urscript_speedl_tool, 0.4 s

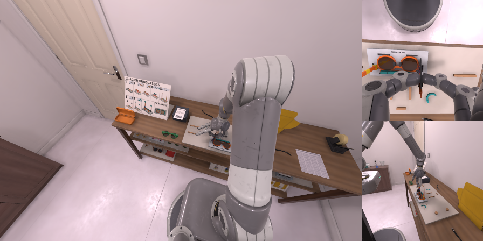R 231 752 435, -7 99 -9, -96 -4 29, 0, tips 0 -15 158, 30 119 161, 0 7 160, -30 116 164. Base. Camera 869, 0 80 61, 100 0 0

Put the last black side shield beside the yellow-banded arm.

speedl(in_tool([0.006, 0.004, -0.067, 0.01, 0.03, 0.00]), a=5)
rq_move(255)
set_thumb([0.000, 0.000, 0.000])
set_index([0.000, -0.003, 0.000])
set_middle([0.000, 0.000, 0.000])
set_ring([0.000, 0.000, 0.000])
set_base([0.000, 0.000, 0.000])
